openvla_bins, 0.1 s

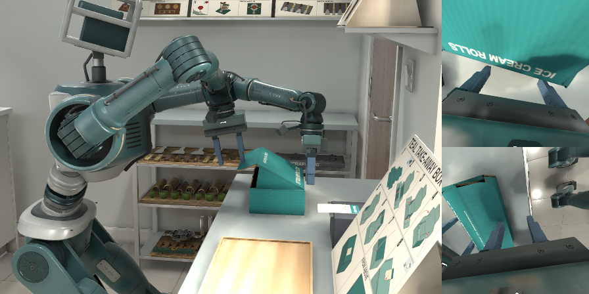R 29 33 1553, 18 97 18, -98 16 15, 48. L 246 88 1584, -2 100 3, 11 -2 99, 99. Base. Camera 476, 0 -98 -21

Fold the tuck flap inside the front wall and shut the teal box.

128 141 131 127 129 123 112 128 128 128 128 128 128 231 128 128 128
